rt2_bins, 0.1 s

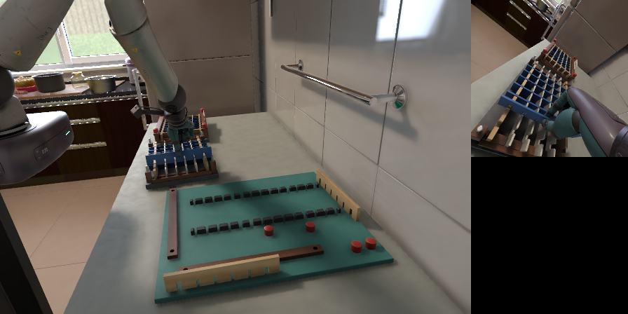R 404 249 86, -1 6 -100, 2 100 6, 0, tips 15 38 124, 17 52 126, 6 44 66, -9 40 60, -20 39 56. Base. Camera 490 -651 437, 10 91 -40, 99 -13 -6

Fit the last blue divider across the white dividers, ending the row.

0 128 128 126 128 128 128 255 128 128 128 128 128 128 128 128 128 128 128 128 128 128 128 128 128 128
